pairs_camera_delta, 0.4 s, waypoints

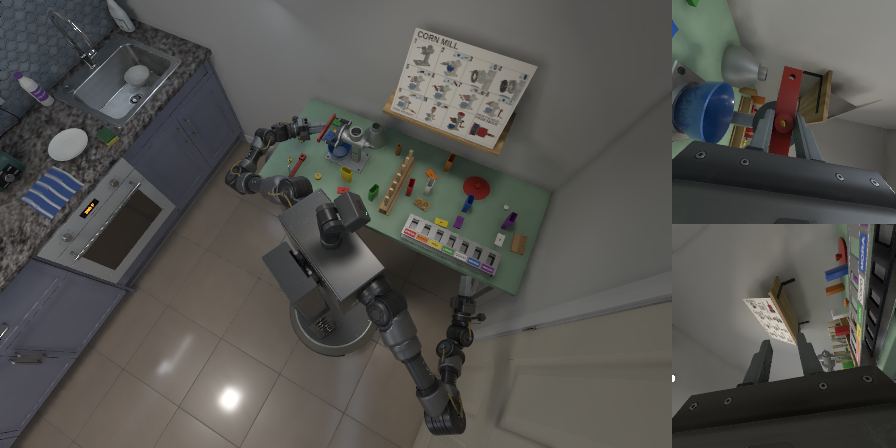R 492 209 1313, 16 -98 13, -4 12 99, 34. L -55 -453 1619, 99 -13 1, -5 -38 -92, 28. Base. Camera 1489, -5 -38 -92

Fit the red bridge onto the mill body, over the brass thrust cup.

R: position x=+0 y=+0 z=+0 | L: position x=+4 y=+2 z=-2 rotation rx=+0.0 ry=-0.2 rz=-0.5 grip=-28 | base forward=+0 left=+0 turn_left=+0.0
